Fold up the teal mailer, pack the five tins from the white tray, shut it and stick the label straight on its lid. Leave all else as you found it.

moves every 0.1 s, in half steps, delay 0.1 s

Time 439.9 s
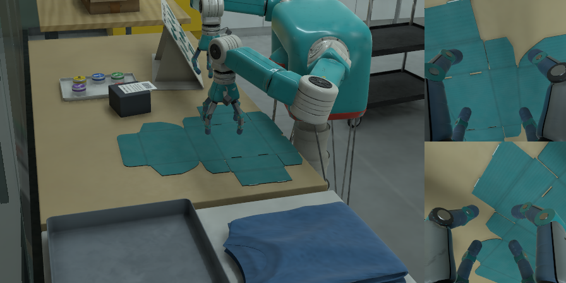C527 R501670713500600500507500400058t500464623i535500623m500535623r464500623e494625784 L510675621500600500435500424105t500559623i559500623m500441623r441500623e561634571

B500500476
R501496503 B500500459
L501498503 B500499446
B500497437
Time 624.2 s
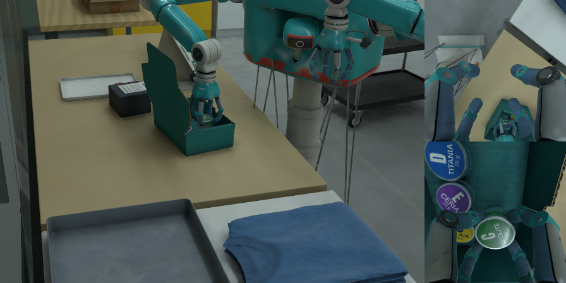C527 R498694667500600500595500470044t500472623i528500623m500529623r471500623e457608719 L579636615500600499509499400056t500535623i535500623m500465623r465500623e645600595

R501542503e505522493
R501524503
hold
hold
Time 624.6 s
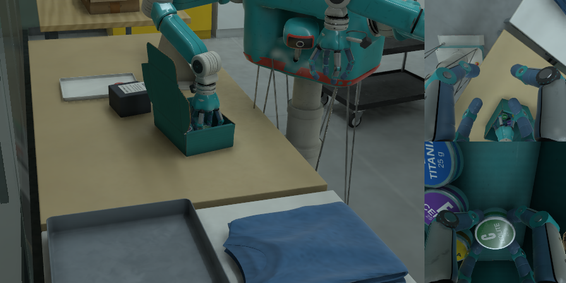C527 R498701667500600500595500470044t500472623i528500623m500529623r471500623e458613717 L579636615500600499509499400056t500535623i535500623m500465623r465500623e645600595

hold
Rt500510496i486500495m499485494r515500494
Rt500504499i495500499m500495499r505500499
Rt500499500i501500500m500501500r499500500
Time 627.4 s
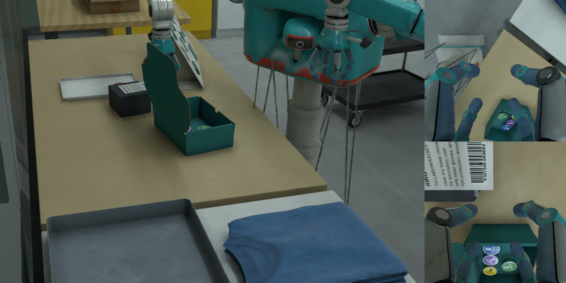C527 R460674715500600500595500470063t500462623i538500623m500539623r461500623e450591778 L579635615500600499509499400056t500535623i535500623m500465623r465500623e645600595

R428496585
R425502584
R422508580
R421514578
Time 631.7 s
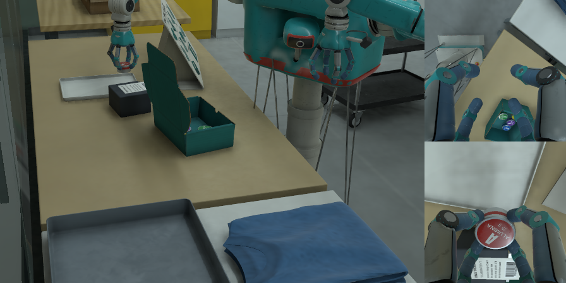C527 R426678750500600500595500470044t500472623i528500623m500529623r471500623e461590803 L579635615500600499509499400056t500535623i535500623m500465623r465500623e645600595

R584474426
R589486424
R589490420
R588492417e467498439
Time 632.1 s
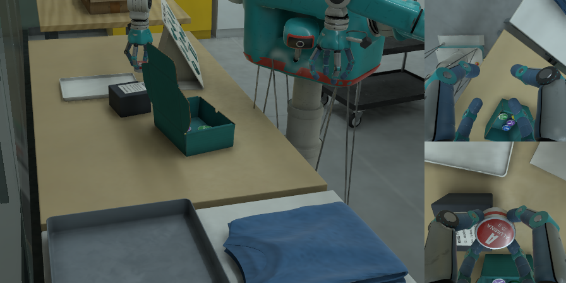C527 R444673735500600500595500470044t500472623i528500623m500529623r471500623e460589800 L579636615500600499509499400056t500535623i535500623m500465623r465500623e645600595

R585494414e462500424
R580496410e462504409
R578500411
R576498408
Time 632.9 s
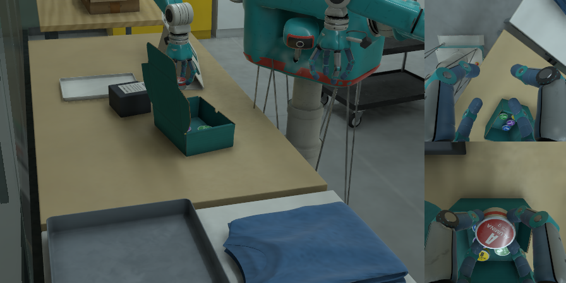C527 R478673696499600500595501470044t500472623i528500623m500529623r471500623e447592759 L579636615500600499509499400056t500535623i535500623m500465623r465500623e645600595

R566516423
R550538441
R526570468
R509592489
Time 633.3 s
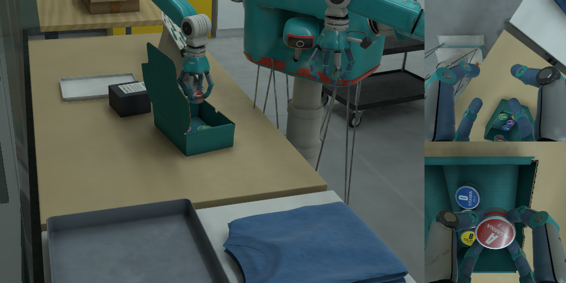C527 R490679680500600500595500470044t500472623i528500623m500529623r471500623e450596736 L579636615500600499509499400056t500535623i535500623m500465623r465500623e645600595

R502586501e505548478
R501564503e503538488
R500548500e505534489
R499542502
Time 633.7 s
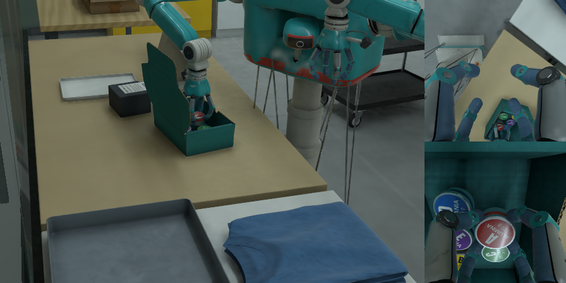C527 R491697680500600500595500470044t500472623i528500623m500529623r471500623e451607731 L579636615500600499509499400056t500535623i535500623m500465623r465500623e645600595

R499524502
R501506503
hold
hold
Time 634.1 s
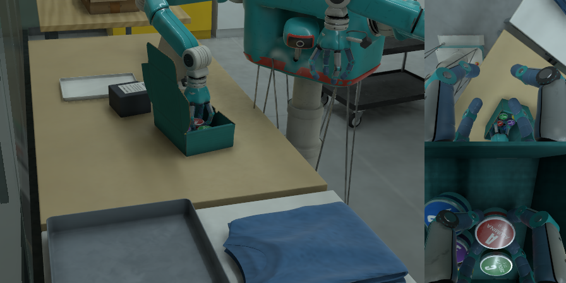C527 R491701680500600500595500470044t500472623i528500623m500529623r471500623e452611730 L579636615500600499509499400056t500535623i535500623m500465623r465500623e645600595

Rt500511496i485500494m500484494r515500495
Rt500504499i495500499m500494499r505500499
Rt500499500i501500500m500501500r499500500
Rt500498500i502500500m500502500r498500500
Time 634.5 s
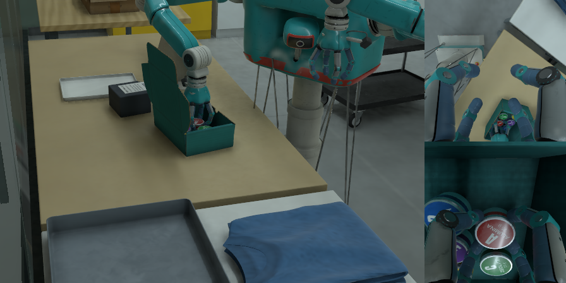C527 R491701680500600500595500470045t500471623i529500623m500530623r470500623e452611730 L579636615500600499509499400056t500535623i535500623m500465623r465500623e645600595

Rt500497500i503500500m500503500r497500500
Rt500496500i504500500m500504500r496500500
Rt500495500i505500500m500504500r494500500
Rr494500500
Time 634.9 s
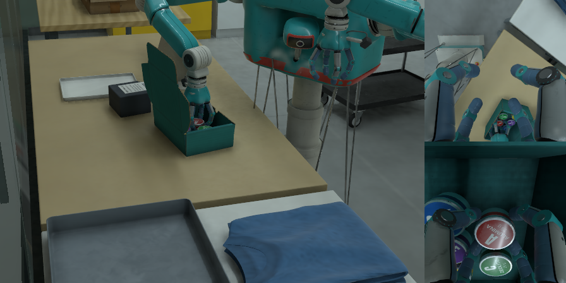C527 R491702680500600500595500470053t500467623i532500623m500533623r467500623e452611730 L579636615500600499509499400056t500535623i535500623m500465623r465500623e645600595

hold
Rr499500500
R502488501
R502448501r501500500
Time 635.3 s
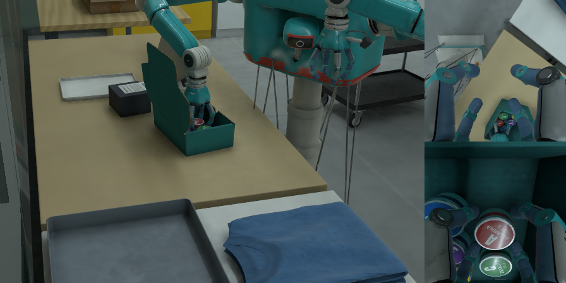C527 R491702680500600500595500470058t500464623i535500623m500536623r462500623e452611730 L579636615500600499509499400056t500535623i535500623m500465623r465500623e645600595

R502404501r502500500
R500382500
R498382504500498500500r501500500e502426522
R496384505500486500500
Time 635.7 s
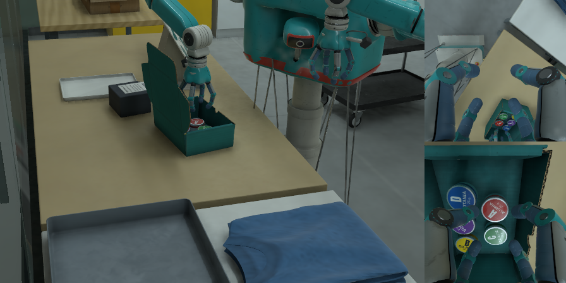C527 R491682680500600499595500470058t500464623i536500623m500536623r464500623e451602733 L579636615500600499509499400056t500535623i535500623m500465623r465500623e645600595

R491382505500476500500
R488382508500468500500
R485384509502464501500
R485384509502462501500
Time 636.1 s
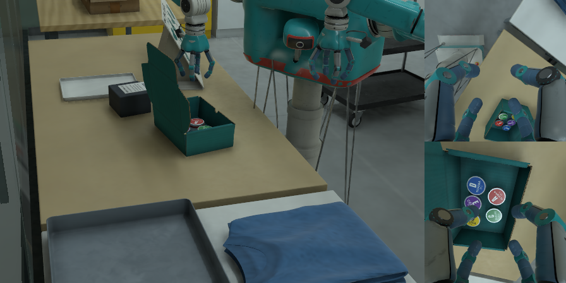C527 R489658681500600499599500489058t500464623i536500623m500536623r464500623e451587740 L579635615500600499509499400056t500535623i535500623m500465623r465500623e645601595

R486390507500464500500
R491430507500476500500
Re504484506
hold
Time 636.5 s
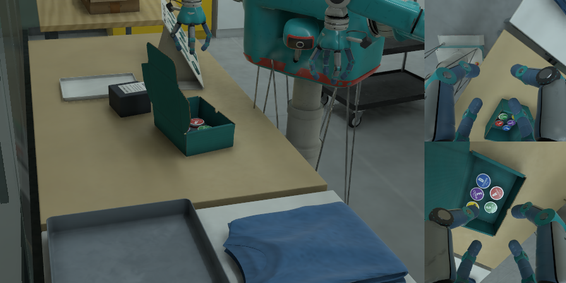C527 R486640683500600500600500510058t500464623i536500623m500536623r464500623e453579747 L579636615500600499509499400056t500535623i535500623m500465623r465500623e645601595

hold
R502498501
hold
B498500496
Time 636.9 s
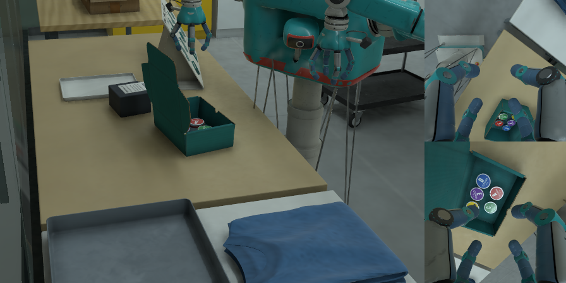C527 R486640682500600500600500510058t500464623i536500623m500536623r464500623e453578747 L579636615500600499509499400056t500535623i535500623m500465623r465500623e645600595

B494500485
B489500468
R503496508 L502496505 B483500453
B478499441
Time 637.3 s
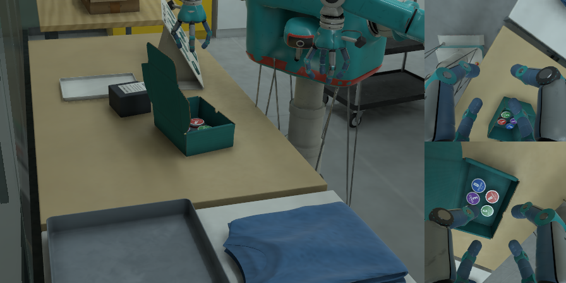C527 R487640690500600500600500504058t500464623i536500623m500536623r464500623e456578754 L576635617500600500503500400056t500535623i535500623m500465623r465500623e642600594

R501498503 L499498502 B475498430
B474497421
R499498502 B474496415
B476494415
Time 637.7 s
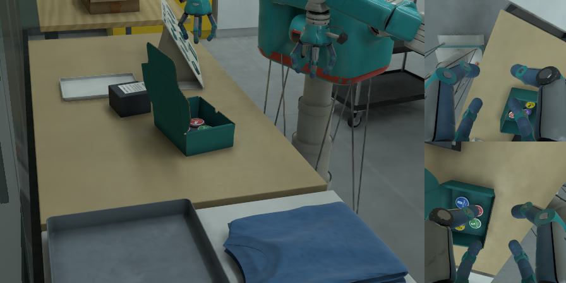C527 R491640712500600500599500489058t500464623i536500623m500536623r464500623e470578778 L568636627500600499488499401056t500535623i535500623m500465623r465500623e630601593

B479492420
B483491431
B489489449
hold
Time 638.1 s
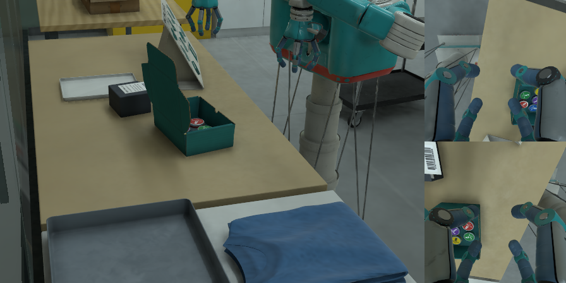C527 R496640731500600500597500474058t500464623i536500623m500536623r464500623e486578801 L558636635500600499473499404056t500535623i535500623m500465623r465500623e615600593

R499498497 L500498500
R500496494 L503498497
R505494498
hold
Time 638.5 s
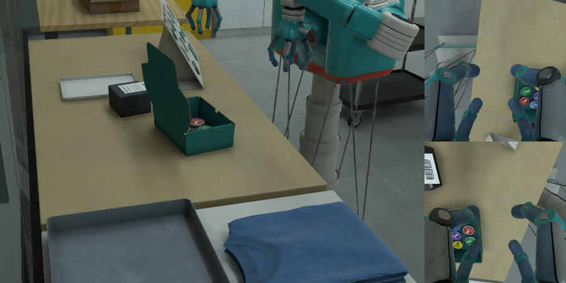C527 R496640734500600500595500470058t500464623i536500623m500536623r464500623e490578807 L555636636500600500470500405056t500535623i535500623m500465623r465500623e608600592

hold
hold
hold
hold
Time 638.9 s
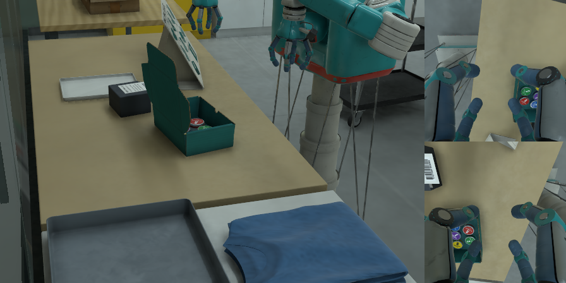C527 R496640734500600500595500470058t500464623i536500623m500536623r464500623e490578807 L555636636500600499470499405056t500535623i535500623m500465623r465500623e609600592

hold
R500500500 L500500500 B500500500
R502510501e494528500 L502510501e498516499
R500526500e488556502 L500526500e496534498
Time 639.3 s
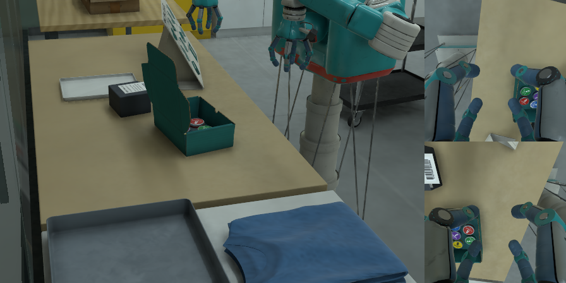C527 R495641734500600500595500470058t500464623i536500623m500536623r464500623e490578806 L555636636500600499470499405056t500535623i535500623m500465623r465500623e608601592

R502540501e487570499 L502540501e496548498
R502548501e487574499 L504548502e497552497
R502548501e489570500 L502548501e497550497
R500544500e492564499 L500544500e496548498
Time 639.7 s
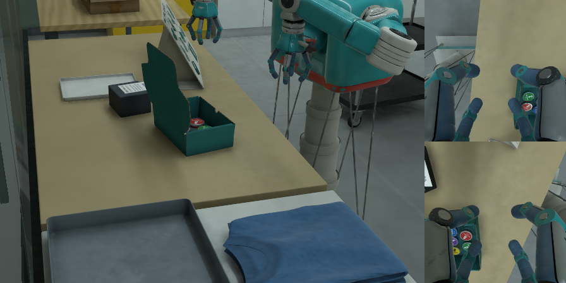C527 R496651734500600500596500470058t500464623i536500623m500536623r464500623e488592807 L555646636500600499470499405056t500535623i535500623m500465623r465500623e608610591

R501540503e492562499 L502540501e496546498
R502536501e492558499 L502536501e496544498
R502534501e493554497 L502534501e496540498
R502534501e493554497 L502534501e496540498
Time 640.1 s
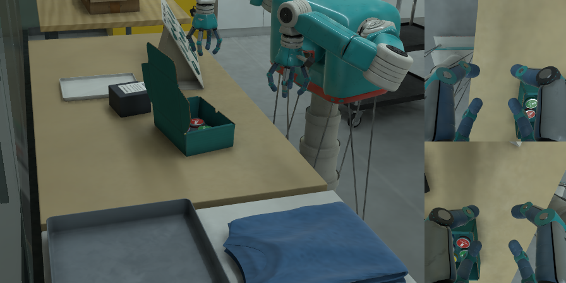C527 R496660734500600500595500470058t500464623i536500623m500536623r464500623e486606807 L555655636500600499470499405056t500535623i535500623m500465623r465500623e608620591

R502528501e493556497 L502528501e496538498
R502516501e493548497 L502516501e494530500
Re496528500 L502502501
R502496501
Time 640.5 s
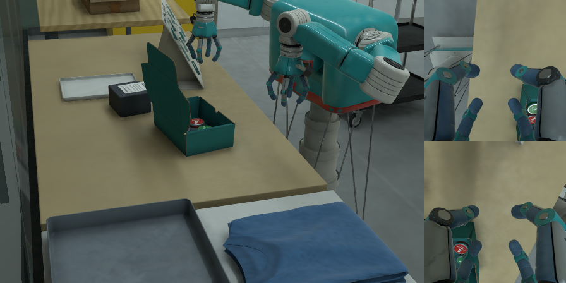C527 R496665734500600500595500470058t500464623i536500623m500536623r464500623e484617806 L555661636500600499469499405056t500535623i535500623m500465623r465500623e607628591

hold
hold
hold
hold
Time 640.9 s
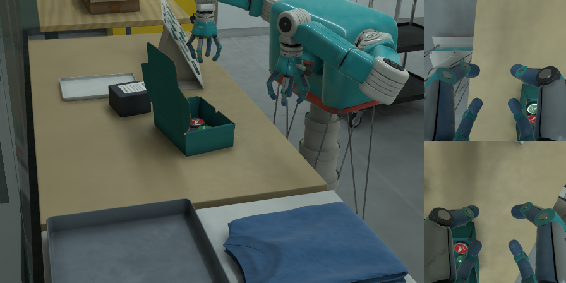C527 R496665734500600500595500470058t500464623i536500623m500536623r464500623e484618806 L555661636500600499470499405056t500535623i535500623m500465623r465500623e607628591

Re506478502
Re510462502
Re512460503
hold
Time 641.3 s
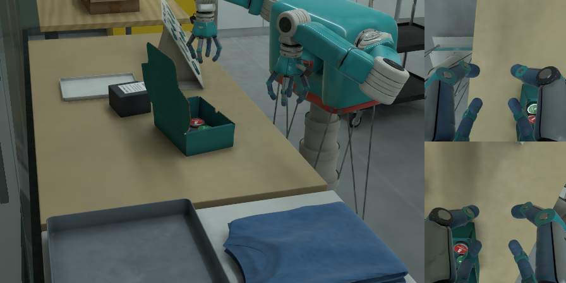C527 R496665734500600500596500470058t500464623i536500623m500536623r464500623e485614806 L555661636500600499470499405056t500535623i535500623m500465623r465500623e607628591

Re504486500
hold
hold
hold
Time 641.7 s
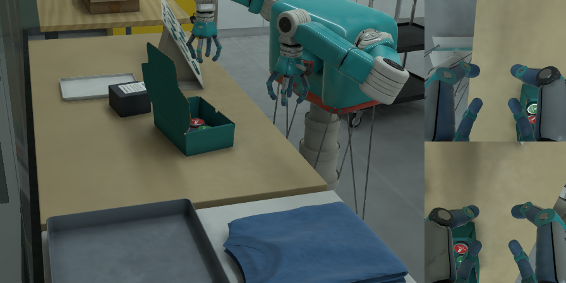C527 R496665735500600500595500470058t500464623i536500623m500536623r464500623e486610807 L555661636500600499470499405056t500535623i535500623m500465623r465500623e607628591

hold
R461496489495468507500t500502500i497500500m500497500r502500500 L459500479497532507500e497482503
R420494474490436513500t500505499i492500498m500491498r508500498 L415504454497564514500e492478503
R401494468489422515500t500502499i497500499m500496499r503500499 L395506444495578517500e478496506
R401494468489422517500t500499500i502500500m500502500r499500500 L395508444495578517500
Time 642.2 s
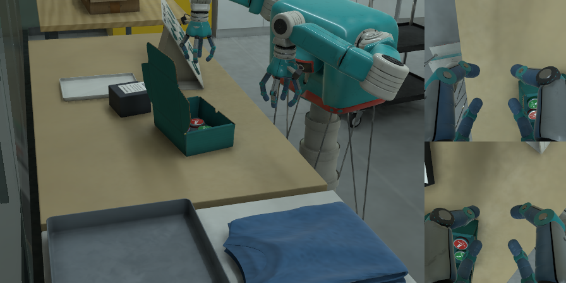C527 R487665732496600496600503493053t500466623i533500623m500533623r466500623e486612806 L546662632495600499449497414056t500535623i535500623m500465623r465500623e606626591

R404494470489422517500i504500501r497500501 L399506446492578519500
R405494468489422517500 L399504446492578519500
R408492460490422520500 L399502450491580518500
R412490456492422520500 L401498457489578517500
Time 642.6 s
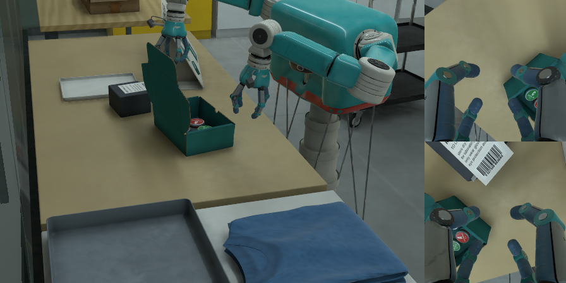C527 R466665724492598484587515547055t500466623i534500623m500534623r466500623e484617804 L524664620482598502412485456056t500535623i535500623m500465623r465500623e598630593

R419486450495422524500 L406492466486576518500
R428488445496428524500 L411488474484572517500
R448490442496442520500 L421490492486558514500
R472490441498458514500 L435490512490542509500
